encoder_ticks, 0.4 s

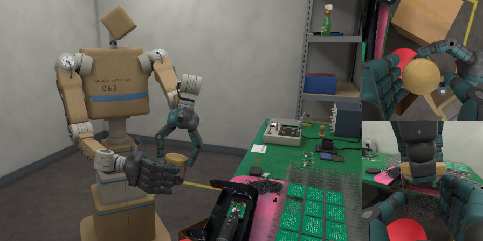R joints 29 -2 66 76 -50 5, 685 60 116, 53 83 -16, 85 -52 9, 77, tips 0 -52 180, 43 50 184, 14 50 184, -14 50 184, -43 50 184. L joints 61 8 61 -153 107 -100, 690 86 195, 10 -25 -96, -51 -84 17, 93, tips 0 60 180, 43 -58 184, 14 -58 184, -14 -58 184, -43 -58 184. Torso joints 492. Camera 1689 -313 623, -89 37 -26, 39 92 0
2373,2022,2803,2911,1483,2105,77,0,-52,180,43,50,184,14,50,184,-14,50,184,-43,50,184,2737,2136,2743,304,3267,909,93,0,60,180,43,-58,184,14,-58,184,-14,-58,184,-43,-58,184,492

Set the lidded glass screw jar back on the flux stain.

2372,2022,2805,2911,1483,2106,62,0,-21,173,43,34,182,14,34,182,-14,34,182,-43,34,182,2627,2135,2903,316,3204,924,99,0,64,180,43,-61,184,14,-61,184,-14,-61,184,-43,-61,184,492
